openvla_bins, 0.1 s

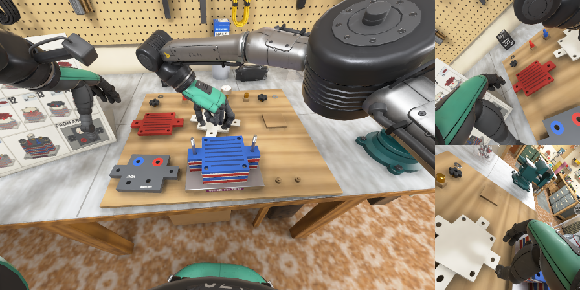R -12 -64 479, 3 66 75, 99 7 -11, 46, tips 15 16 124, 24 78 126, 7 78 126, -10 40 66, -21 39 59. L -260 -67 386, 0 66 75, 6 75 -66, 96, tips 15 20 118, 21 -114 120, 4 -114 121, -12 -115 117, -28 -112 97. Base. Head 3 44. Camera 391, 0 -66 -75

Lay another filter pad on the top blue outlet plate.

127 132 133 129 129 129 123 128 128 128 128 128 128 128 128 128 128 128 128 128 128 128 128 128 128 128 128 128 255 128 128 128 128 128 128 128 128 128 128 128 128 128 128 128 128 128 128 128 128
